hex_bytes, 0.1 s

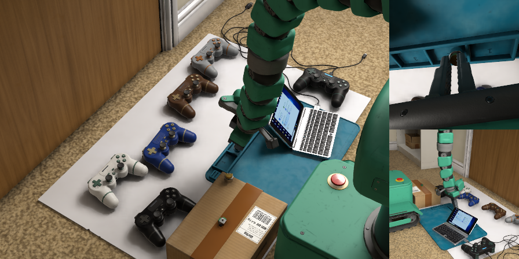R 121 1301 1159, -12 95 27, -54 17 -82, 10. Camera 1354, 0 73 68, 100 1 0

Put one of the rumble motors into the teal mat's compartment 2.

800800800800800800C4A
